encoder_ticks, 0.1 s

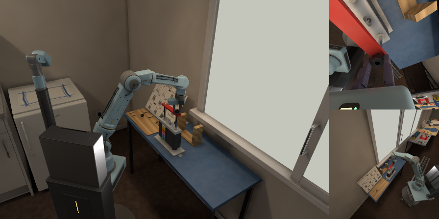R joints 45 26 -7 82 -22 86 80, 410 -401 333, 0 0 -100, 41 -91 0, 28. Torso joints 449. Base. Camera -909 -572 1108, 85 17 -50, 22 -98 3
2555,2345,1972,2981,1802,3022,2953,28,449,0,0,2048

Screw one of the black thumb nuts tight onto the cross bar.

2520,2343,1906,2990,1833,3018,3206,0,449,0,0,2048
